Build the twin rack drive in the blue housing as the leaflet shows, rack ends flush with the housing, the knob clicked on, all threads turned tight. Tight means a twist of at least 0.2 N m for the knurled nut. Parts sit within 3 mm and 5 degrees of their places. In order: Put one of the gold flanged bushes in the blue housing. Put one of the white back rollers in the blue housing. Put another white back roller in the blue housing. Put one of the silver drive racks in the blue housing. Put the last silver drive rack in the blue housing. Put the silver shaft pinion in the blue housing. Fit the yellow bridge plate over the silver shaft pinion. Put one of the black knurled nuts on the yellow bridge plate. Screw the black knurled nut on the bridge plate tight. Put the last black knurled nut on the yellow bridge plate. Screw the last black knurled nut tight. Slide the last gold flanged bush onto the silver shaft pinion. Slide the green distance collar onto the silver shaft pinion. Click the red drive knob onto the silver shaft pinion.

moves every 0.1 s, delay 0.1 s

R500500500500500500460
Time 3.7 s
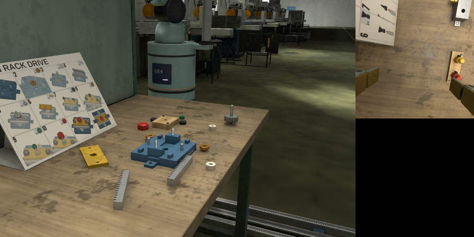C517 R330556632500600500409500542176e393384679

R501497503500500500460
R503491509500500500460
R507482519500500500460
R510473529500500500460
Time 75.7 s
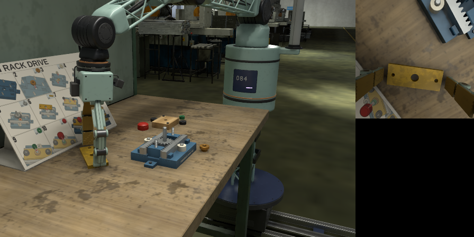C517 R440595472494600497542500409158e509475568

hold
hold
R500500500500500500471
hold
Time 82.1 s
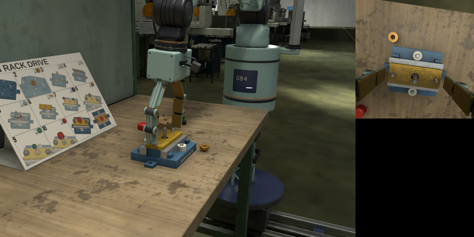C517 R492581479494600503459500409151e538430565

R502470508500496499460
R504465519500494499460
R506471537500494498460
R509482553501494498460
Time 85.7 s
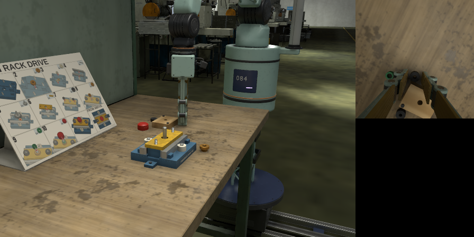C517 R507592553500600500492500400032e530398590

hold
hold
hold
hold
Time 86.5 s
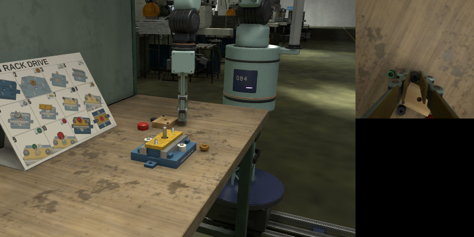C517 R507587552500600499493499400026e531395591

R495471463501486500500
R493479449501480500500
R491486442500478500500
R492488441499477500500
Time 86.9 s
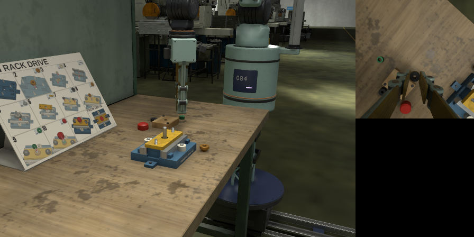C517 R504576535500600501517501401026e536392591

R492488441498477500500
R492488440498477501500
R492489441497477501500
R492492445497478500500
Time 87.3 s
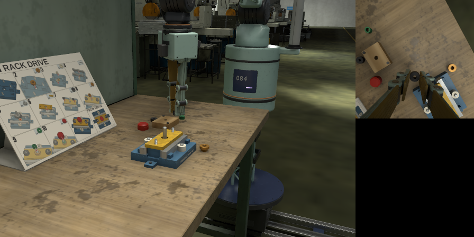C517 R500570510500600503549502413026e538401583

R493500454497478500500
R495509465497479500500
R498512481497485501500
R499511493497491501500
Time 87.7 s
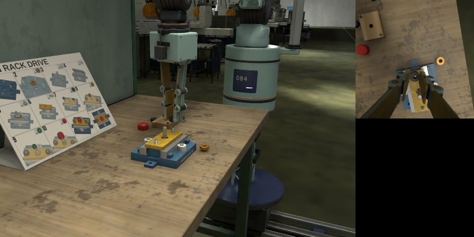C517 R498571492501600502574501433026e538412575

R500507499498495501500
hold
R500501501
hold
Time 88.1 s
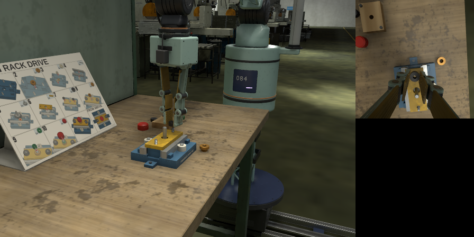C517 R498573492500600500578500437026e538414574

hold
hold
R500501500
R500503500
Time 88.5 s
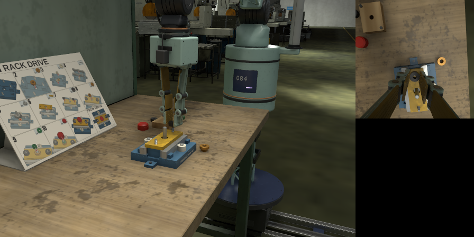C517 R498573492500600500578500437026e538414574

R500504500
R500504500
R500504500
R500504500
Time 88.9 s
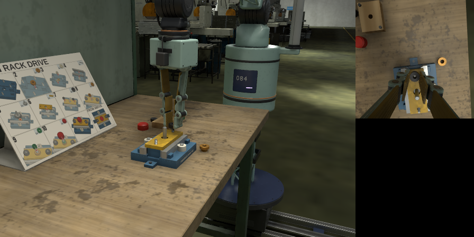C517 R498575492500600500578500437026e538415573

R500504500
R500504500
R499504500
R500504500
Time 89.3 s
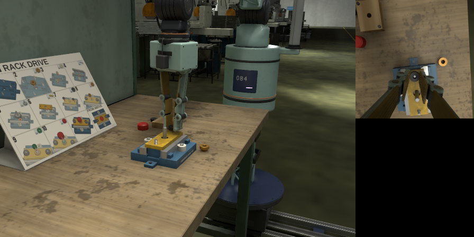C517 R498577492500600500578500437026e538416573

R500503500
hold
hold
R500503500500518500500
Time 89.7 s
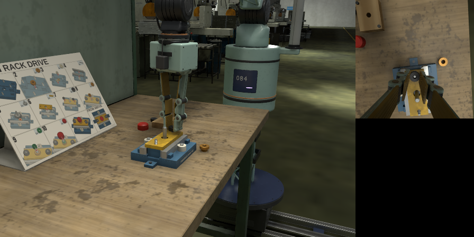C517 R498577492500600500578500437026e537416573

R500503500500535500500
R500502500500541500500
R500502500500541500500
R500501500500541500500
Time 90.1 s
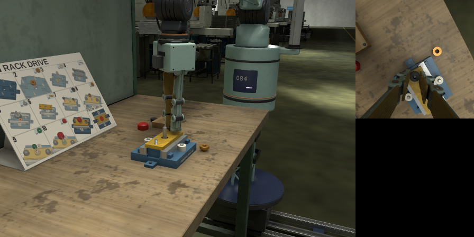C517 R498577492500600500540500408026e537416573

R500501500500541500500
R499500500500541500500
R499500500500541500500
R500500500500541500500
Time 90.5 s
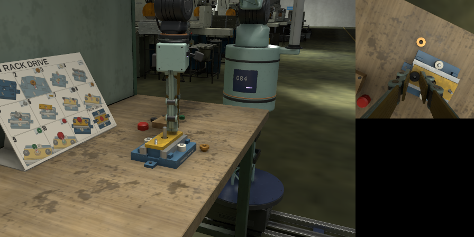C517 R498577492500600500479500402026e537416572

R500500500500541500500
R500500500500541500500
R500500500500541500500
R500500500500541500500
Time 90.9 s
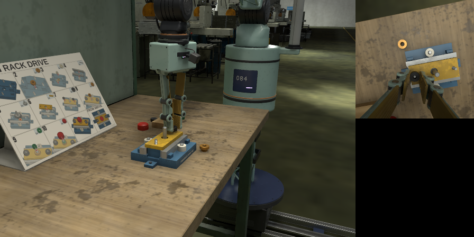C517 R498577492500600500426500433026e537416572

R500500500500540500500
R500500500500540500500
R500500500500541500500
R500500500500541500500
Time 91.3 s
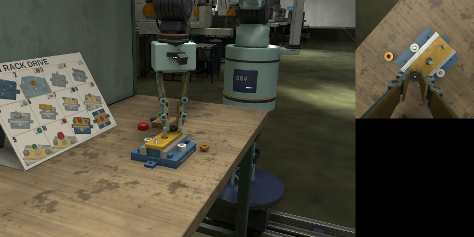C517 R498577492500600500401500488026e537416573

R500500500500540501500
R500500500500540500500
R500500500500541500500
R500500500500541500500
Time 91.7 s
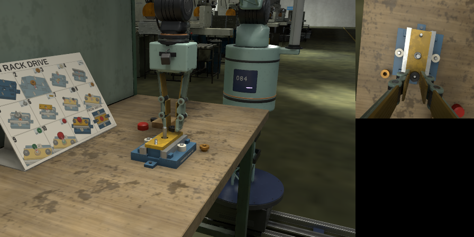C517 R498577492500600500412500547026e537416573

R500500500500540500500
R500500500500541500500
R500500500500541500500
R500500500500540500500
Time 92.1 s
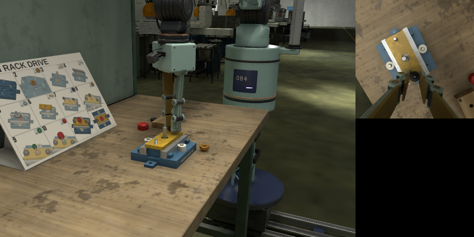C517 R498577492500600500456500590026e537416573

R500500500500541500500
R500500500500541500500
R500500500500541500500
R500500500500541500500
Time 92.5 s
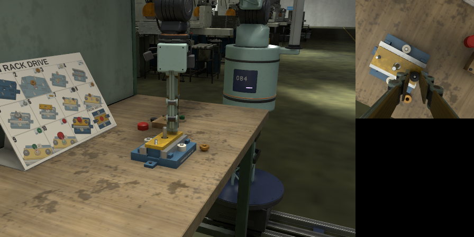C517 R498577492500600500516500599026e537416572

R500500500500541500500
R500500500500540500500
R500500500500540500500
R500500500499541500500
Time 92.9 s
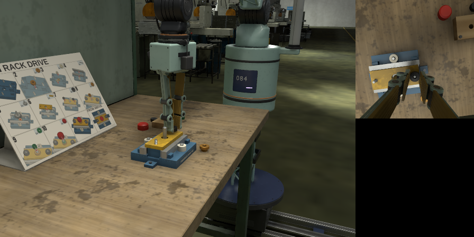C517 R498577492500600500570500571026e537417572

R500500500500541500500
R500500500500541500500
R500500500500540500500
R500500500499540500500
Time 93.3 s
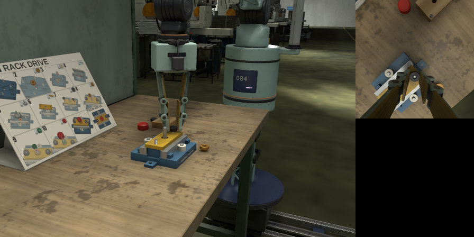C517 R498577492500600500598500517026e537417572

R500500500500536500500
R500500500500521500500
hold
hold
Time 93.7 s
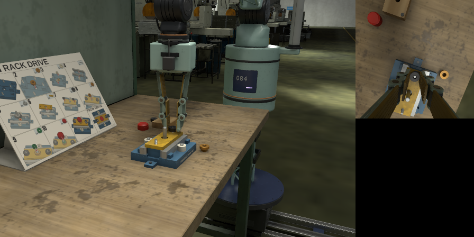C517 R498577492500600500597500476026e537416573

R500500499500500500510
R500500499501501500509
hold
hold
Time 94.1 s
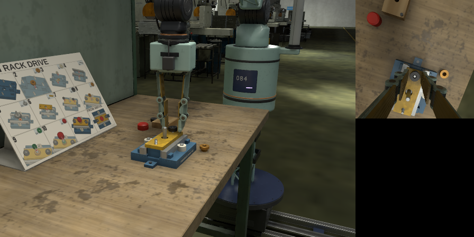C517 R498577492500600500597500475035e537416573

R500500501500499500500
R500500501500487500500
R500500500500471500500
R500500500500462500500
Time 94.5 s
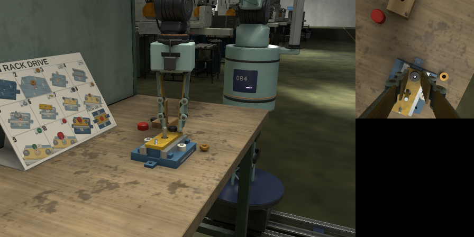C517 R498577492500600500599500489035e537416572

R500500500500460500500
R500500500500460500500
R500500500500460500500
R500500500500460500500
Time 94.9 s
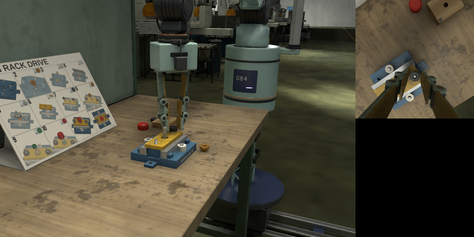C517 R498577492500600500588500547035e537416572

R500500500500460500500
R500500500500460500500
R500500500500460500500
R500500500500460500500
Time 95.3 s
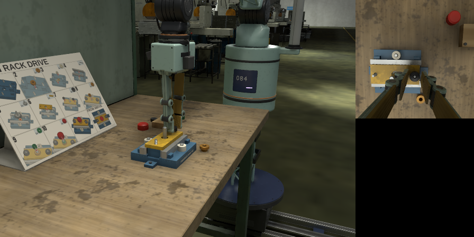C517 R498578492500600500545500589035e537416572

R499500500500460500500
R499500500500460500500
R500500500500460500500
R501500500500460500500
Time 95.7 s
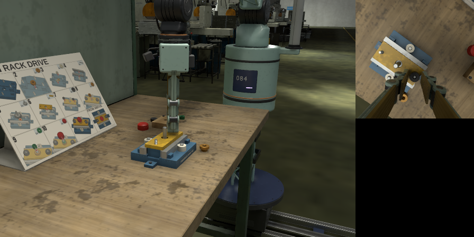C517 R497577492500600500486500599035e537416573

R500500500500460500500
R500500500500460500500
R500500500500461500500
R500500500500460500500
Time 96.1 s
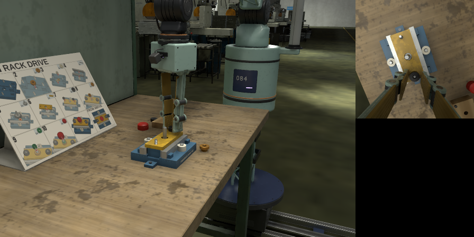C517 R498578492500600500432500573035e537416573

R500500500500460500500
R500500500500460500500
R500500500500460500500
R500500500500460500500
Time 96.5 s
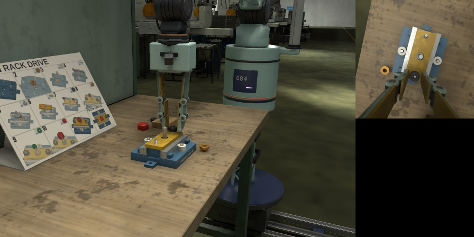C517 R498577492500600500402500521035e537416573

R500500500500460500500
R500500500500460500500
R500500500500460501500
R500500500500461501500
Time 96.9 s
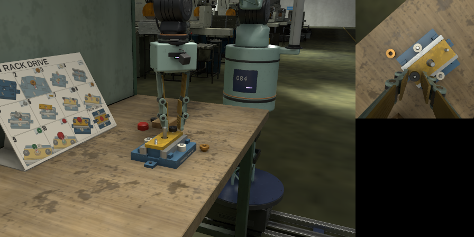C517 R498577492500600500408500462035e537416573

R500500500500460500500
R499500500500460500500
R500500500500460500500
R501500500500460500500
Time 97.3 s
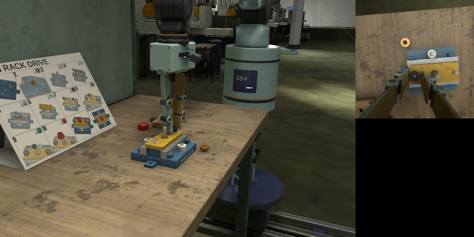C517 R497578492500600500446500416035e537416573

R500500500500460500500
R500500500500460500500
R500500500500462500500
R500500500500476500500
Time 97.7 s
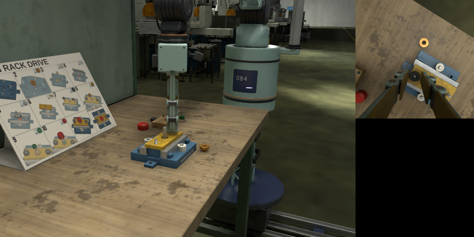C517 R498577492500600500504500400035e537416573

R500500500500491500500
hold
hold
R500500500500501500481
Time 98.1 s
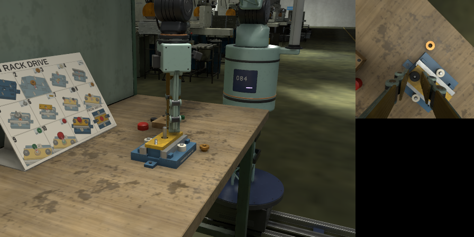C517 R498577492500600500519500402035e537416573

hold
hold
hold
hold
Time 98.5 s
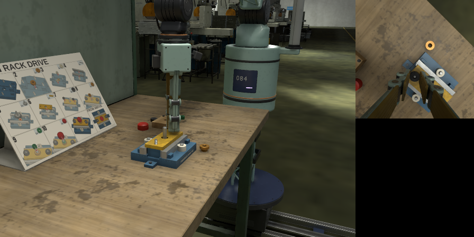C517 R498577492500600500518500402026e537416573

hold
R500500500500502500500
R500500500500515500500
R500500500500531500500
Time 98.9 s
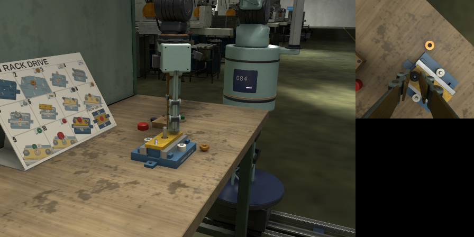C517 R498577492500600500514500401025e537416573

R500500500500539500500
R500500500500540500500
R500500500500540500500
R500500500500540500500
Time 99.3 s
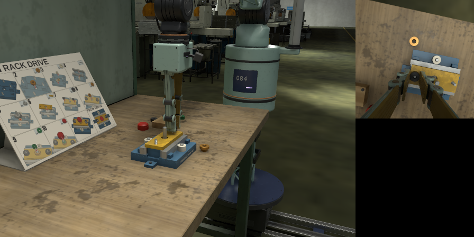C517 R498578492500600500458500409025e537416573

R500500500500540500500
R500500500500540500500
R500500500500540500500
R500500500500540500500
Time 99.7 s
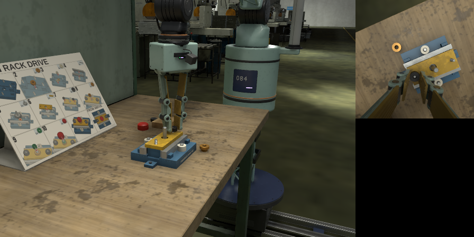C517 R498578492500600500414500449025e537416573

R500500500500540500500
R500500500500540500500
R500500500500540500500
R500500500500540500500
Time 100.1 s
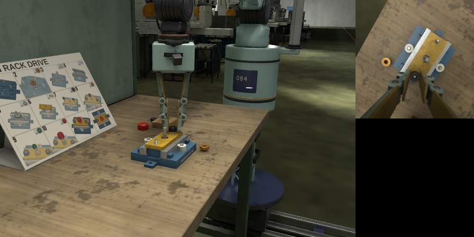C517 R498578492500600500400500508025e537416572

R500500500500541500500
R500500500500540500500
R500500500500540500500
R500500500500540500500
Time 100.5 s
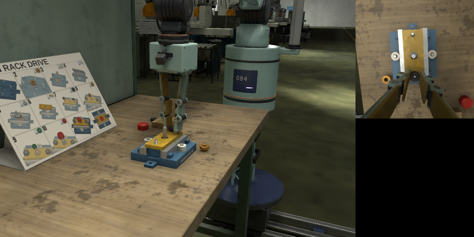C517 R498578492500600500423500564025e537417572

R500500500500540500500
R500500500500540500500
R500500500500540500500
R500500500500540500500
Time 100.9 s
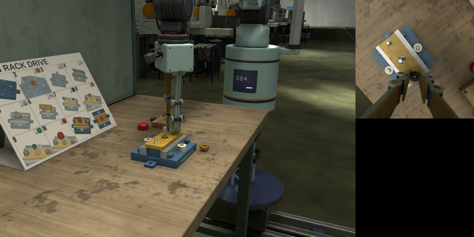C517 R498578492500600500473500596025e537417572

R500500500500541500500
R500500500500541500500
R500500500500540500500
R500500500500540500500
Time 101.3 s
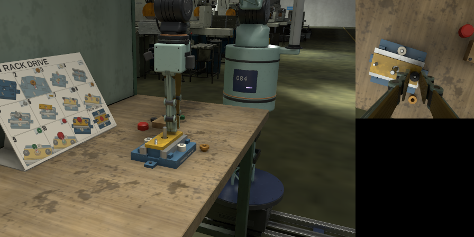C517 R498578492500600500533500594025e537417572

R500500500500540500500
R500500500500540500500
R500500500500540500500
R500500500500540500500
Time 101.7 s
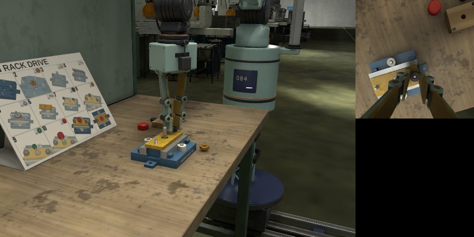C517 R498578492500600500581500558025e537417572

R500500500500540500500
R500500500500540500500
R500500500500540500500
R500500500500536500500
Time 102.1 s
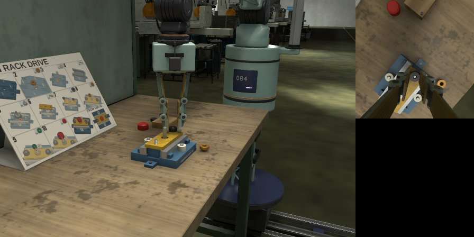C517 R498578492500600500600500501025e537417572

R500500500500522500500
hold
hold
R500500500500500500510
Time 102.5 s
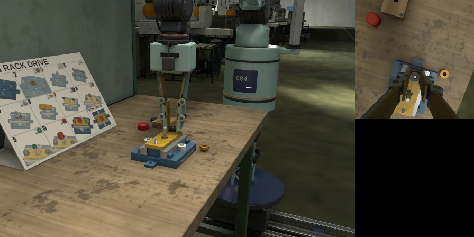C517 R498578492500600500597500475025e537417572

hold
hold
hold
hold
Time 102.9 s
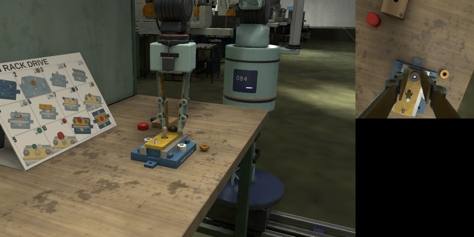C517 R498578492500600500597500475036e537417572

R500500500500489500500
R500500500500473500500
R500500500500462500500
R500500500500459500500
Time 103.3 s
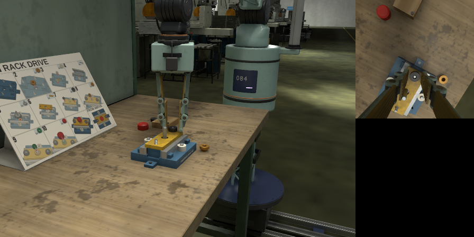C517 R498578492500600500600500501036e537417572

R500500500500460500500
R500500500500460500500
R500500500500460500500
R500500500500460500500
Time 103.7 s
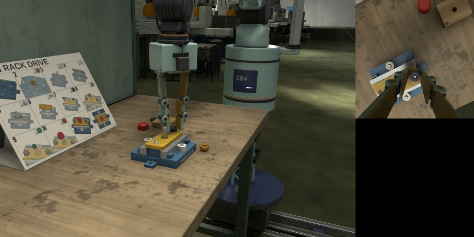C517 R498578492500600500581500558036e537417572

R500500500500460500500
R500500500500460500500
R500500500500460500500
R500500500500460500500
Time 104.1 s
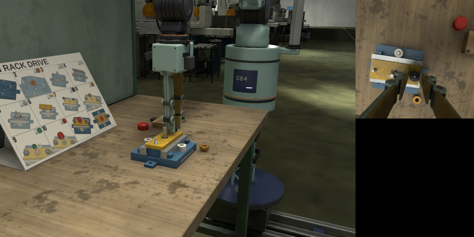C517 R498578492500600500533500594036e537416572

R500500500500460500500
R500500500500460500500
R500500500500460500500
R499500500500460500500
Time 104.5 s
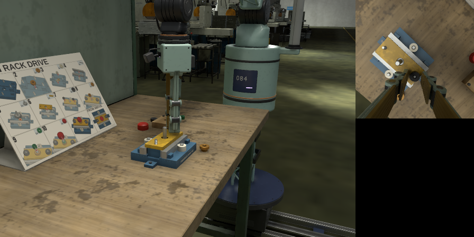C517 R498578492500600500473500596036e537416572

R499500500500460500500
R500500500500460500500
R501500500500460500500
R500500500500460500500
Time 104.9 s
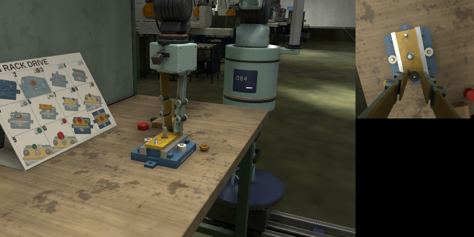C517 R498578492500600500423500564036e537417573

R500500500500460500500
R500500500500460500500
R500500500500460500500
R500500500500460500500
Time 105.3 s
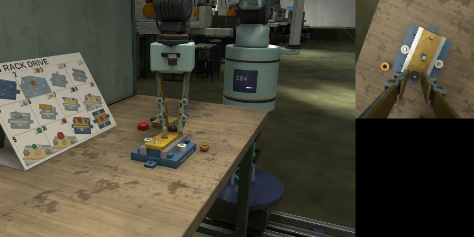C517 R498578492500600500400500508036e537417573

R500500500500460500500
R500500500500460500500
R500500500500460500500
R500500500500460500500
